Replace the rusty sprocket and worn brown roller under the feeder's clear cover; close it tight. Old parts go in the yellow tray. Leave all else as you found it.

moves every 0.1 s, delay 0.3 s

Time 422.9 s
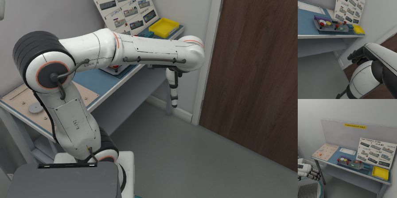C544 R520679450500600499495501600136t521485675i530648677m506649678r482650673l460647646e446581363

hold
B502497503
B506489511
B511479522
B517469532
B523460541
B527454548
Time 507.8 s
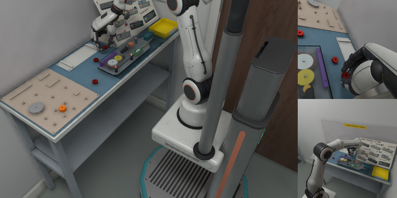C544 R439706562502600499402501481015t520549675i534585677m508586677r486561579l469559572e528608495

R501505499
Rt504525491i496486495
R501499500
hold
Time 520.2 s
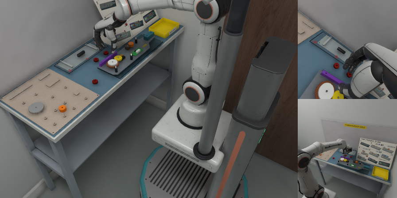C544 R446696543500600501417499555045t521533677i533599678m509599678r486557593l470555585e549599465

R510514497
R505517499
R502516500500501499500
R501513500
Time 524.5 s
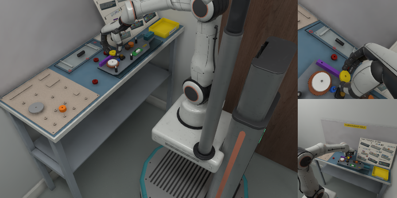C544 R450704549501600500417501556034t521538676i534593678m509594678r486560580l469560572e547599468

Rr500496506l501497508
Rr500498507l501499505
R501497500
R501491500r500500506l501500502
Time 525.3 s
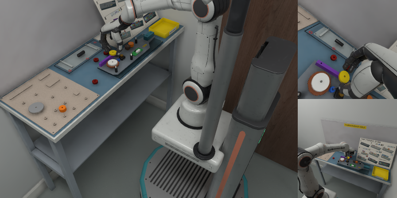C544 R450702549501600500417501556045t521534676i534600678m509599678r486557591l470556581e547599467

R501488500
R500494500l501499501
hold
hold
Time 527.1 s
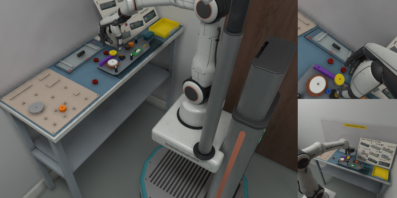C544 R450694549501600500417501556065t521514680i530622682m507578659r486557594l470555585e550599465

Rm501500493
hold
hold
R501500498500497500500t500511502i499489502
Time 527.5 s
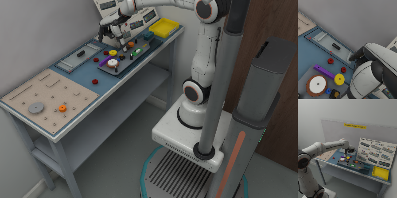C544 R450694549501600500417501556098t522485675i522648677m508562610r486557594l470555585e550599465

R501500496500493500500t500517502i499483502
R501499495500490500500t500517501i500484501
R501499494500490500500t500512500i500489500
R500499494500489501500t500511500i500490500
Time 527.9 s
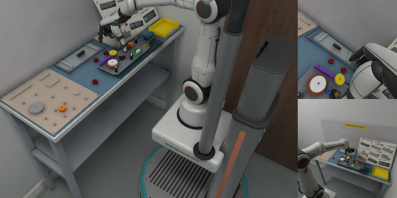C544 R450694549501600500415501553091t522490676i521642678m509562605r486557594l470555585e550599465

R501500493500489501500t500514500i500488500
R501500494499490500500t500513500i500489500
R501500494499489500500t500510499i500489497
R500499494500489500500t500509494i500488488
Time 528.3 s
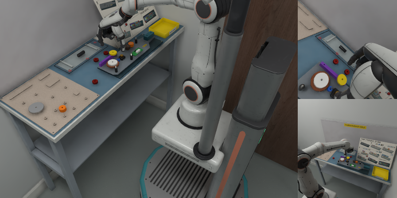C544 R450694546500600501408500538064t522508677i521624678m509562605r486557594l470555585e549599465

R501499494500489500500t500509487i501488482
R501499494499490500500t500509484i501492484
R501500494499490501500t500503491i501497491
R501500494499489501500t501504490i501499496
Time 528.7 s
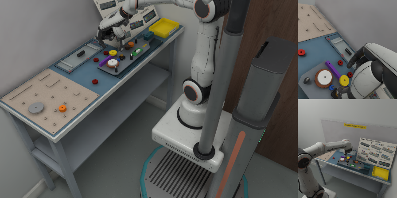C544 R450694543501600501403500523041t522523673i522607671m509562605r486557594l470555585e549599466

R501500494500489500500t501504495i500498498
R500500494500489500500t501502496i500499498
R500499493499489500500t502500498i500500499
R501499494499490500500t501500499
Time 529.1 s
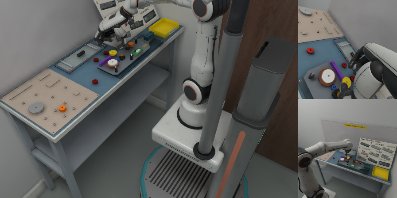C544 R451694541500600500400500506031t523530658i523602657m509562605r486557594l470555585e548599468

R501499494499490500500
R501500493499489500500t499500499
R501500494500489500500
R501500494500490500500
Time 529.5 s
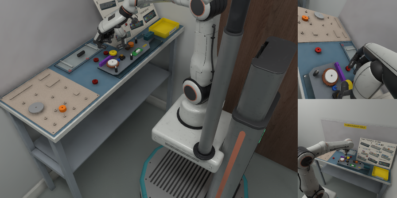C544 R451694538500600500400500490029t524532655i523601656m509562605r486557594l470555585e546599470

R501499494499490500500
R501500494499489500500
R501500494499489500500
R500499493499489500500
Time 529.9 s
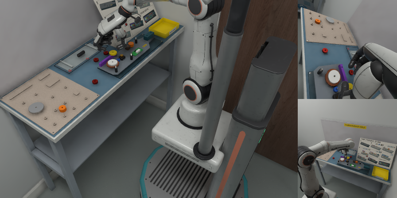C544 R451694535499600500403499474029t523532654i523601656m509562605r486557594l470555585e544600472

R501500494499490500500
R501502495500491500500
R501504495500492500500
R500505496499494500500
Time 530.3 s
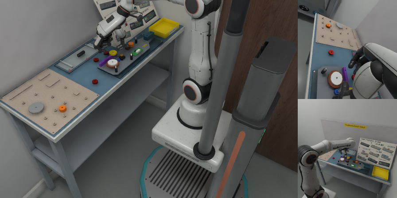C544 R451694533499600500409499458029t523532654i523601656m509562605r486557594l470555585e542600474

R501506498499497500500
R501507499
R501506499500499500500
R500506500
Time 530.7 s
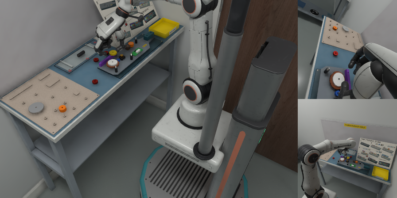C544 R451696531499600499414499449029t523532654i523601656m509562605r486557594l470555585e540601477

R500505500
R501503500
hold
hold
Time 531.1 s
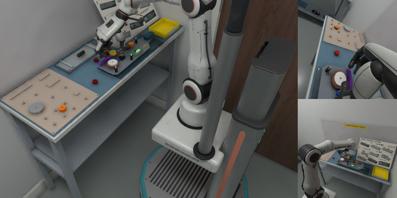C544 R451699531499600499415499448029t523532654i523601656m509562605r486557594l470555585e539601478

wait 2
R501500499
R501504499
R501508500
R500511500
R501510500
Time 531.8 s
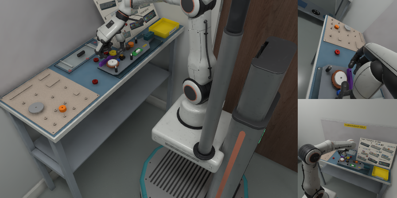C544 R451699531499600499415499448029t523532654i523601656m509562605r486557594l470555585e539601478

R501506499
hold
hold
hold
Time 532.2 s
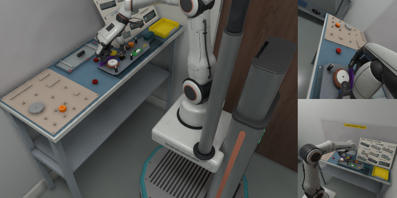C544 R451704531499600499415499448029t523532654i523601656m509562605r486557594l470555585e538601479

hold
R501506500
R501513500
R501513500
R501508500
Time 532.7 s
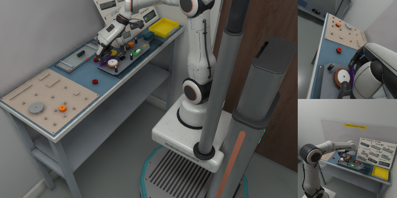C544 R451704531499600499415499448029t523532654i523601656m509562605r486557594l470555585e538601479

R501505500
R500504500
hold
hold
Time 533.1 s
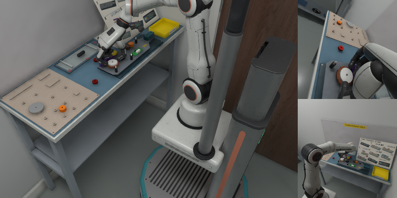C544 R451709531499600499415499448029t523532654i523601656m509562605r486557594l470555585e537602481

Rt500500501
hold
Rt500505501i500498501
Rt501508500i501495501
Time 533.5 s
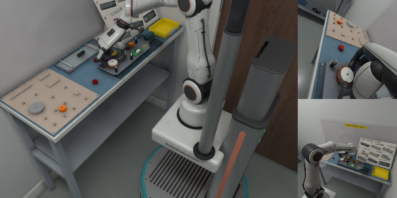C544 R451710531499600499415499448029t523532654i523601656m509562605r486557594l470555585e536602481

hold
Rt500500499i500499500
Rt500502499i500498499m500500499r500500499l500500499
Rt500505498i500495498m500500495r500500496l500501497
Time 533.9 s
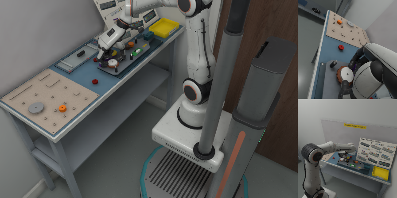C544 R451710531499600499415499448024t524535655i524599657m509562605r486557594l470555585e536602481

Rt501507498i501494497l501501496
R502499500498500503500i501494498m500500495r500500496l501501496
R502498500497500505500t501507498i501494498m500500496r500500496l501501496
R502497500496500506500t501506499i501495499m500500496r500500496
R502498500496500506500t500504500i500497500m500500496r500501496l500501497
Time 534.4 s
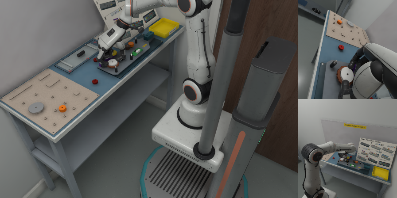C544 R451710531499600499415498448023t523536654i524598656m509562601r486557591l470556582e536602481

R501498500498501504500t501504499m500500496r500501496l500501497
R501497499t501505499i501495499m500500496l500501497
R501496499t501506498i501494498m500501497r499501497l500501497
R500496499t501507498i501493497m500501497r499502498
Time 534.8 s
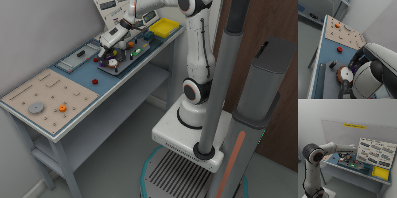C544 R451709531491599493415488448022t524537654i524597656m509562596r486557586l470557578e537602483

R500495499m500501497r499502498l500501498
R501493499r500502498
R501491500r500502498
R500491500
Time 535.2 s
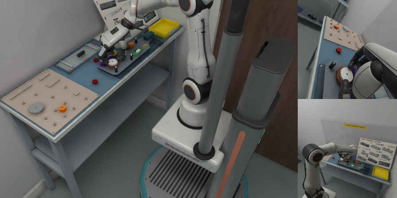C544 R451708531489599493415487449022t524537655i524597657m509563592r486558582l469559574e537602482

R500491500
R501491499
R501493500
hold
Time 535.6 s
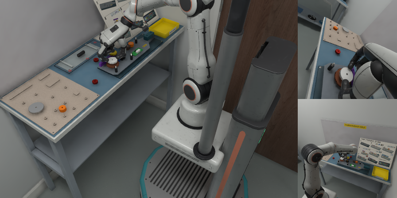C544 R451705531489599493415487449022t524537655i524597656m509564590r486561580l469559573e538602481

hold
hold
R502495501
R503492503500502501500
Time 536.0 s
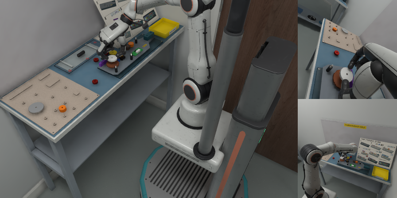C544 R451702531489599493415488449022t524537655i524597656m509564590r486561580l469559573e539601480

R505493509500505501500
R508497515500509500500
R512499521500512500500
R514499525500514500500
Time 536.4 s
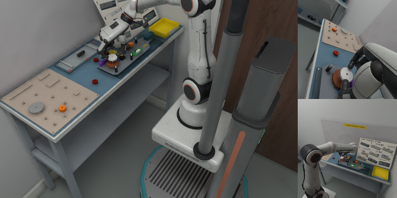C544 R451701531489599493414487450022t524537655i524597656m509564590r486561580l469559573e539601480

R515499528500516500500
R516499529501517500500
R516499529501517500500
R515499528501517500500
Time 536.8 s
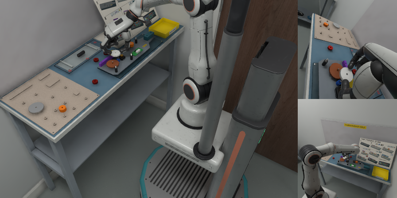C544 R455700540488599495407487465022t524537655i524597656m509564590r486561580l469559573e542601479

R515500529501517499500
R515500528501516499500
R513500525501514500500
R511501520501512500500
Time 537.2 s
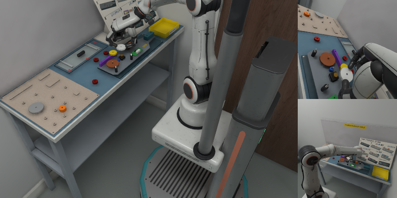C544 R462700553487599497401487490022t524537655i524597656m509564590r486561580l469559573e544601478

R507505513501508500500
R504509507502504499500
R502511502501502499500
R501511500501501500500
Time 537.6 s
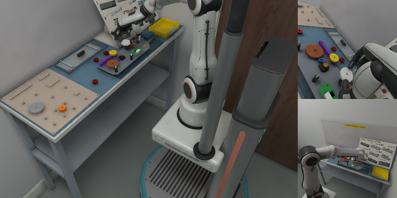C544 R467701564487599500401487511022t524537655i524597656m509564590r486561580l469559573e545601478

R500509499
R500505499
hold
R500500500
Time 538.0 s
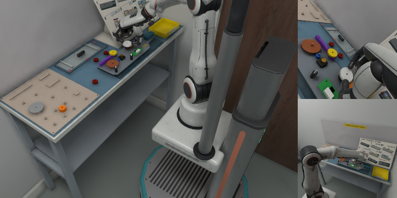C544 R468705567488599501402488515022t524537655i524597656m509564590r486561580l469559573e544601480

hold
hold
hold
Rt500506499m500500499l500500499
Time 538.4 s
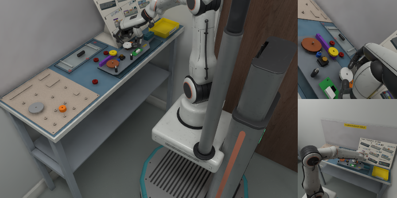C544 R468707567487599502402487515022t524537654i524597656m509564590r486561580l469559573e544601480

Rt500503499i501497499l500500499
Rt500499500i500501500m500500501l500500501
Rm500500501l500500501
Rt500498500i500502500
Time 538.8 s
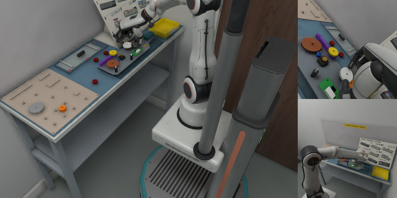C544 R468707567487599502402487515022t524537655i524597656m509564590r486561580l469559573e544601480

Rt500497500i500503500
Rt499496502i499504503
Rt497494506i498505505m500499507r500497504l501498505
Rm500499508r500496506l501499505
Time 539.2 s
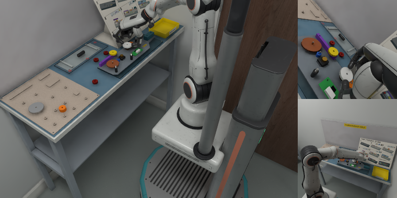C544 R468707567487599502402487515024t524536654i524598656m509564590r486561580l468559573e544601480

Rm500500508r500498509l501497507
Rm500500508r500499505l500500504
R501497499m500499507r500500503
R501493499t501500500r500500503l501500502
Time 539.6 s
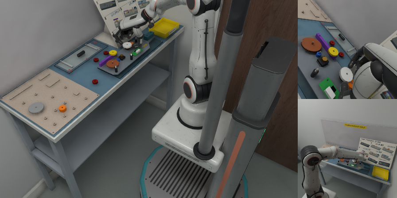C544 R468707567487599502402487515032t522530659i522604661m509562596r486558584l469558577e544601480

R500490500500500499500m499500503r500500503l501500502
R500489500500500498500r500500503
R499485500499500496500m500500501r500500503l500499502
R499481500499500494500
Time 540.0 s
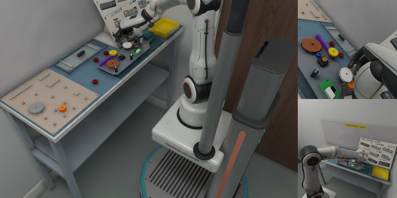C544 R468706566487599502402487515033t521529661i522604661m509562604r486557589l469557581e544601480

R499478500499500493500l501499501
R499479500499500493500l501499501
R499485500499500495500
hold
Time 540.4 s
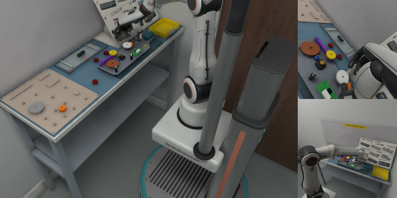C544 R468700567493600501401493516033t522529660i522604661m509562606r486557593l469556584e545600478

hold
hold
hold
hold
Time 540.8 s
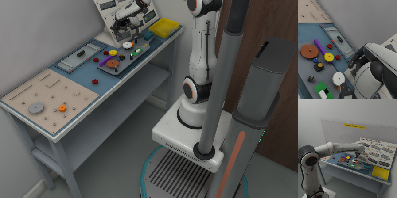C544 R468694567501600500401501516033t522529660i522604661m509562606r486557594l470555585e544600477

R500499499
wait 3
Rt500498502i500503504m500500502
Rt501488510i501515512m499503521
Rt501473516i503531516m498521551
Rt501463513i509533512m499566566
Rt498469504i509523504m501581548
Rt500483499i508512499m501558519
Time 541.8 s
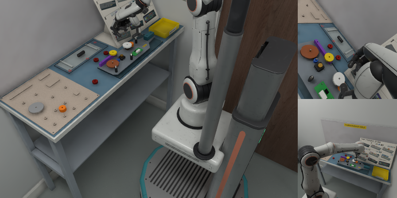C544 R468694567500600500401500516039t522526664i522610667m509561611r486557594l470555585e544600477

Rt499493498i504507498m501531502
Rm501511500
hold
Rt499504501i500497501m500499500
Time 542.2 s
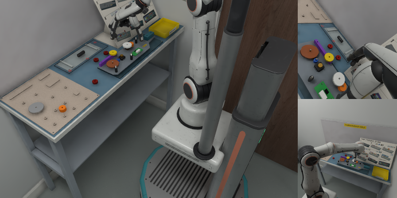C544 R468694567500600500401500516132t522488676i532644678m508638678r486557594l470555585e544600477

R499500496500498500500t499512501i500489501m500492500
R497500491500495500500t500517501i500484501m500488500
R495499487500493500500t500514500i500487500m500488500
R493499484500492500500t500512500i500489500m500488500
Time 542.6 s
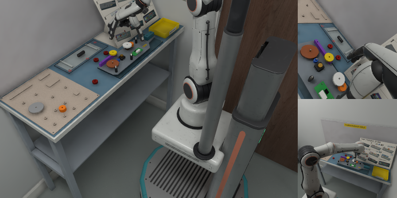C544 R468694567500600500401500516136t522485675i533649677m509649678r486557594l470555585e544600477

R492499482499491500500t500513500i500488500m500488500
R492500482499491500500t500515500i500488500m500488500
R493500483500491500500t500513500i500488500m500488500
R493500483500491501500t500511500i500488500m500488500
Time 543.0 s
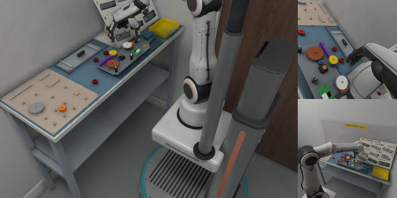C544 R465694562500600500400500506108t521504676i533631678m509634678r486557594l470555585e544600477

R493499482499491501500t500502500i500495500m500488500
R493499483499491500500t500501500i500495500m500495500
R492499483499491500500t500502500i500497500m500495500
R492499483499491500500t500507500i500495500r500500499l500500499
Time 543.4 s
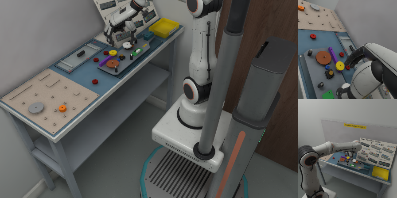C544 R462694554500600501400500492076t521520676i533615678m509619678r486557594l470555585e544600476

R493500482500491500500t500499500i500499500m500499500r499500500l501500500
R493500482500491501500t500503500i500498500m500498500r499500500
R493499482499491501500t500499500i500501500m500499500r500500501l500500501
R493499483499491500500
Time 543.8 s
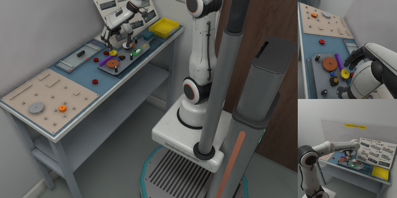C544 R459694546500600500402500478066t522523676i533610678m509611678r486557594l470555584e543600475

R492500483499490500500t500499500
R492500483499491500500
R493501484499492500500
R494503485500492501500
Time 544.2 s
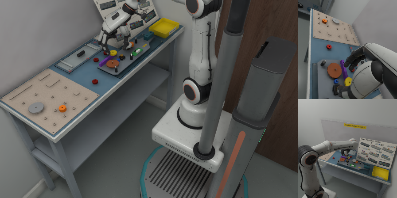C544 R456694539500600500406500465064t522524677i533609678m509609678r486557594l469555585e543600475

R496505489500494501500
R498505494499497500500
R499506497499498500500
R500507498
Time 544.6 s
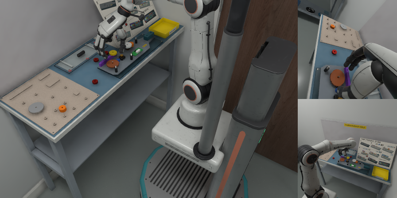C544 R452694532499600500412499453065t521523677i533610678m509609678r486557594l469555585e541600475

R501506499
hold
hold
hold
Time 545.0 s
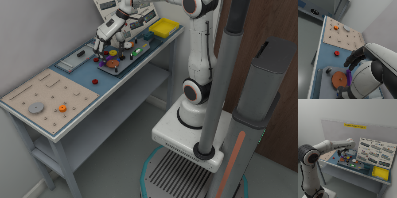C544 R452697530500600499414499449065t521523676i533610678m509609678r486557594l469555585e540601476

R500500499
R500505499
R501511500
R501515500
R501515500
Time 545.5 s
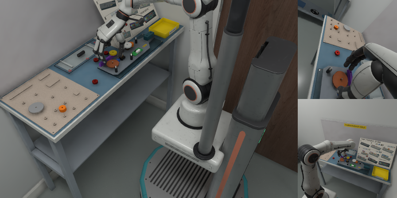C544 R451698530499600499414499450065t521523676i533610678m509609678r486557594l469555585e540601476

R501511500
R501507500
R501506499
R501506499
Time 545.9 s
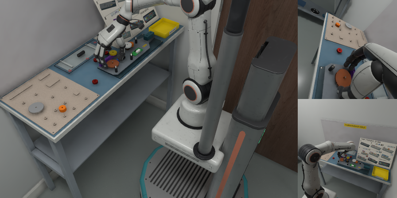C544 R452705530500600499414499449065t521523676i533610678m509609678r486557594l469555585e539601478

R500504500
hold
hold
Rt499503500i500497500m500497500
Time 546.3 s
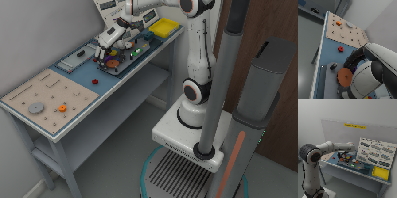C544 R452708529500600499414499450065t522523676i533610678m509609678r486557594l469555585e538601479

Rt499505500i500495500m500495500
hold
Rt500505500i500495500m500495500
Rt500499500i500495500m500501500
Rt500505499i500498499m500498499r500500499l501500499
R501500500t501516498i500494499m500493498r500500496l501501497
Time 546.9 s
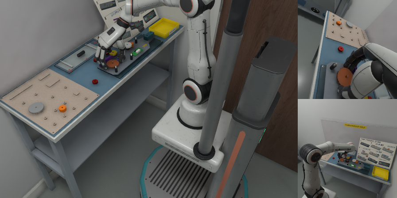C544 R452708530500600499414499450059t521525677i533605678m509606678r486557594l469555585e538601479

Rt502526495i499490498m499488497l501501496
R501499500t502528494i499488498m499487496r500500496l501501496
R500497500t502528494i498486497m499485496r500500496l501501496
R500493500r500500496
